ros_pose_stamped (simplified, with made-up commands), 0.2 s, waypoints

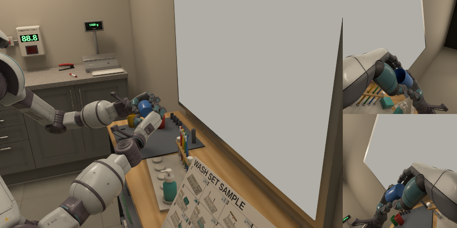R 697 28 286, -1 100 0, 91 1 41, 62, tips 22 16 153, 33 98 155, 9 99 154. L 696 95 287, 1 -100 0, -91 -1 -42, 52, tips 21 -20 153, 34 -93 155, 9 -93 154. Base. Camera 613 -1239 762, 14 92 -36, 98 -17 -5
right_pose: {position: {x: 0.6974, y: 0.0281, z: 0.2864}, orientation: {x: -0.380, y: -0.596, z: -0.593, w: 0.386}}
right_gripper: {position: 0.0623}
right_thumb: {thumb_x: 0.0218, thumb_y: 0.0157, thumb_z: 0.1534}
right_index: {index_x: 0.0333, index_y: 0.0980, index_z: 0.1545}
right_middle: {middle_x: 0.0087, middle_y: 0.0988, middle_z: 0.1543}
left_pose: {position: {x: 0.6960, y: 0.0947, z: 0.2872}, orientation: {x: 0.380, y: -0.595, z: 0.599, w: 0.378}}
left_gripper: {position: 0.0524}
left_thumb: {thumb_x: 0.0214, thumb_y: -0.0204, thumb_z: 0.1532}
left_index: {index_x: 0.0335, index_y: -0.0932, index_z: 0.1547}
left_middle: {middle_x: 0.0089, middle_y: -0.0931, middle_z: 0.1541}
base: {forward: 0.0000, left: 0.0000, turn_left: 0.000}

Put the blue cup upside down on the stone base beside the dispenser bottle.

right_gripper: {position: 0.0543}
right_thumb: {thumb_x: 0.0218, thumb_y: 0.0197, thumb_z: 0.1534}
right_index: {index_x: 0.0333, index_y: 0.0930, index_z: 0.1545}
right_middle: {middle_x: 0.0087, middle_y: 0.0938, middle_z: 0.1542}
left_pose: {position: {x: 0.6960, y: 0.0947, z: 0.2873}, orientation: {x: 0.380, y: -0.594, z: 0.599, w: 0.378}}
left_gripper: {position: 0.0374}
left_thumb: {thumb_x: 0.0223, thumb_y: -0.0351, thumb_z: 0.1512}
left_index: {index_x: 0.0327, index_y: -0.0856, index_z: 0.1537}
left_middle: {middle_x: 0.0089, middle_y: -0.0857, middle_z: 0.1523}
